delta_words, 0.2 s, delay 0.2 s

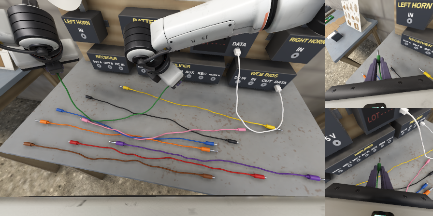R 52 341 380, 37 79 48, 63 18 -76, 13. L -369 294 381, -53 70 47, 77 18 61, 13. Base. Head 0 54. Camera 480, 0 81 59, 100 0 0

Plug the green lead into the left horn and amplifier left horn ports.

R left 57 down 5 away 17 tipaway 4 ccw 14 tipleft 4 close 13 L right 5 up 16 away 36 tipnear 3 cw 17 tipleft 4 close 13 B500500500
